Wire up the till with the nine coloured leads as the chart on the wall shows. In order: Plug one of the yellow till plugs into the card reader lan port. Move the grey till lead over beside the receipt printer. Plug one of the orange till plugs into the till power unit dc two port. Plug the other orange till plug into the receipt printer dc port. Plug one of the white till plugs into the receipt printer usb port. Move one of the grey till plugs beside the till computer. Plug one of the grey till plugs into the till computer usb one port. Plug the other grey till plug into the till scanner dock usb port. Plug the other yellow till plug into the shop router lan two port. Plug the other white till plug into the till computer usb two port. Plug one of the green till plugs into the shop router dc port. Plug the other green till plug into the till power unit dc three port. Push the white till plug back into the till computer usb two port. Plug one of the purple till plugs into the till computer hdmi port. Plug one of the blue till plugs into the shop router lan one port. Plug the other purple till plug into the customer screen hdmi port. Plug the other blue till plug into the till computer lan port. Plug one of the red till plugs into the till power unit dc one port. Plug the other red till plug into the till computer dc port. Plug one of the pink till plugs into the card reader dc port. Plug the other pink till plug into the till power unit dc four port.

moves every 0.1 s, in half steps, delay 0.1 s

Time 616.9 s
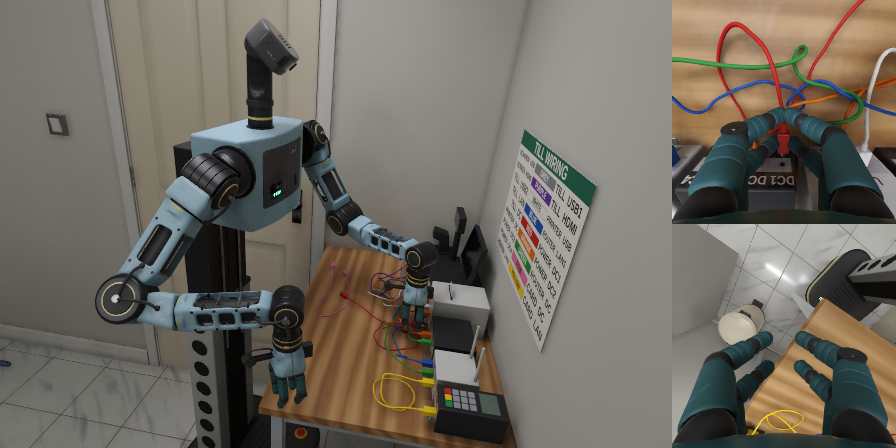C525 R487678413500600500462500592022t518481631i519519631m481519631r481481631e411624414 L568690496500600500515500599000t518506631i519496631m481488631r481511631e516635552

hold
L506500498500498500500
L512502496501496502500
L518500495
L518500497
L516500499500498500500
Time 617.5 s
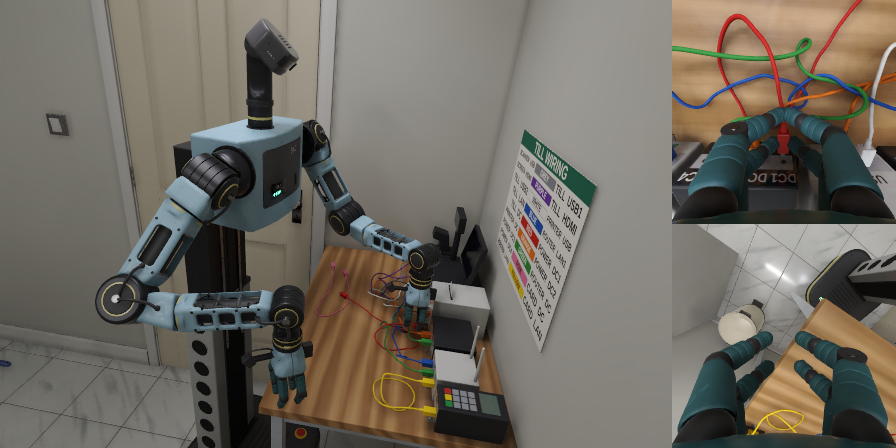C525 R487678413500600500462500592022t518481631i519519631m481519631r481481631e411624414 L570690495499600501513499599000t518506631i519496631m481488631r481511631e518633550

L513500501
L513500501
L513498501
L513498501
L512498499
